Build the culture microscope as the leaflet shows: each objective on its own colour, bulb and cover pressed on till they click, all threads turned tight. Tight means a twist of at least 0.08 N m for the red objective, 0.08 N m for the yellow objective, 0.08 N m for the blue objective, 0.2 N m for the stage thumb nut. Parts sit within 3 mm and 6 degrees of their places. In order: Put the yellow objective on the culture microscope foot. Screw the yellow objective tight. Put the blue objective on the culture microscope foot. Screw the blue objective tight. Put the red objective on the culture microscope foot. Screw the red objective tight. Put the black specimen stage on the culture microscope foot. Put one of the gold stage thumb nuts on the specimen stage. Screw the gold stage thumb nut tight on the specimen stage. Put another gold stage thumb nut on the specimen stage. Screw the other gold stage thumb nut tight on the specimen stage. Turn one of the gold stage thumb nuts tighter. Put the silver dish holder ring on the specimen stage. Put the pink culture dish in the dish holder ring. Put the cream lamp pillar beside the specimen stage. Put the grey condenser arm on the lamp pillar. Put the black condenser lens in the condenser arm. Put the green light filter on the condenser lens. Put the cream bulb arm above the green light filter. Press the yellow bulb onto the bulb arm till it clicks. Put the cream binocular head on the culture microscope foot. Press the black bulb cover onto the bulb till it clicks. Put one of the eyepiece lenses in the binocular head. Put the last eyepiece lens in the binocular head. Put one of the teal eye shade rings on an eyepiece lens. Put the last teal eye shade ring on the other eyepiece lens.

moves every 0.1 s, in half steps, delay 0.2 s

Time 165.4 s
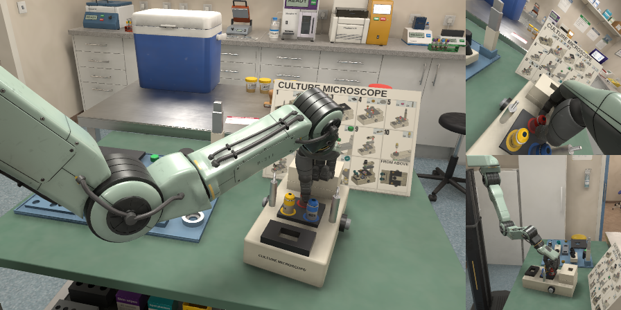C528 R544617425501600501539499592008t517537649i522575650m509554583r487550575e463578353

Rt499496500i502504500
Rt493499500i507501500
Rt487504500i512497500
Rt485508500i513493500
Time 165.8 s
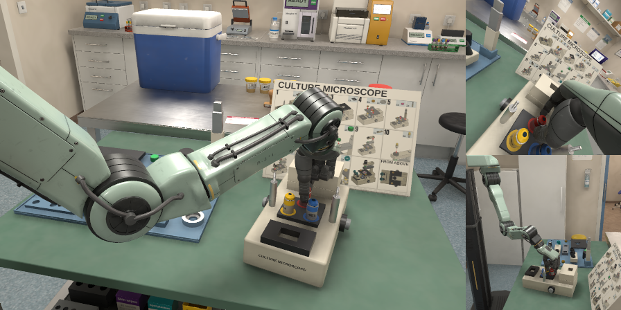C528 R544617425501600501539499592014t519533649i522579650m509554583r487550575e463578353

Rt490508500i509492500
Rt498508500i502492499
Rt505508499i497492498
Rt507508499i495492498
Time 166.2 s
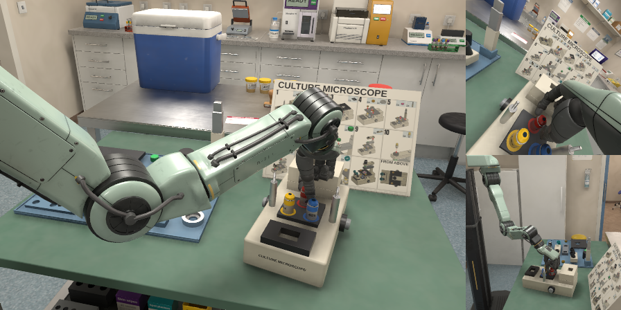C528 R544617425501600501539499592005t503539649i537573650m509554583r487550575e463578353

Rt507504500i496494499
Ri496495499
Rt508503500i496496498
Rt509503499i495496498
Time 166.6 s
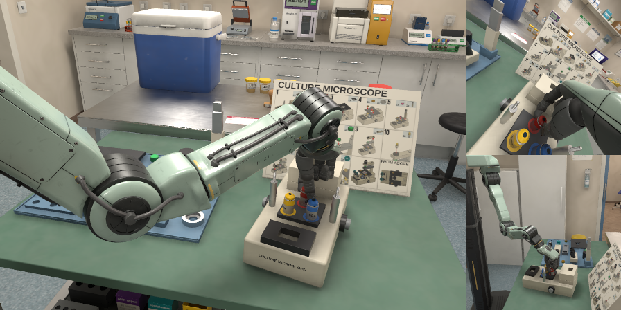C528 R544617425501600501539499592000t506544649i535569650m509554583r487550575e463578353

Rt510503498i494496497
Rt510504498i493495497
Rt510505498i493495497
Rt509506498i494494498
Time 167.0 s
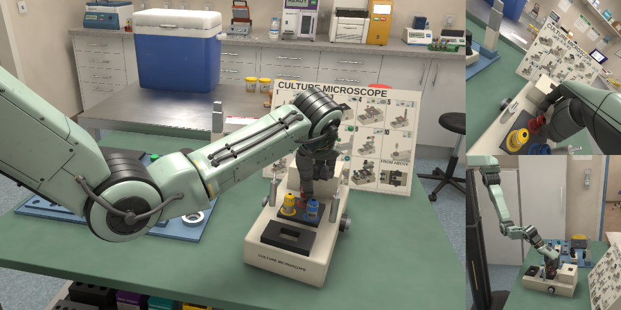C528 R544617425501600501539499592004t510540649i530572651m509554583r487550575e463578353

Rt508507498
Rt503499500i498501500
Rt502496500i500504500
Rt501496500
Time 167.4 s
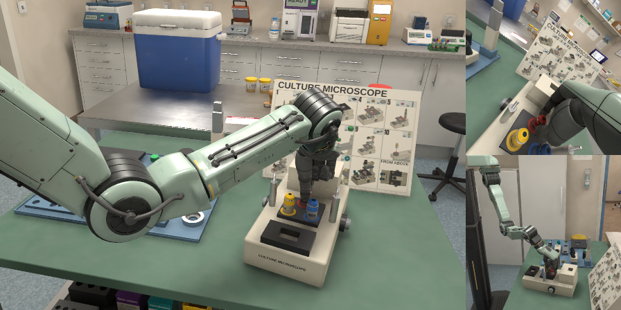C528 R544617425501600501539499592008t518537649i521575650m509554583r487550575e463578353

Rt496497500i505502500
Rt489501500i510499500
Rt485506500i514494500
Rt487508500i512492500
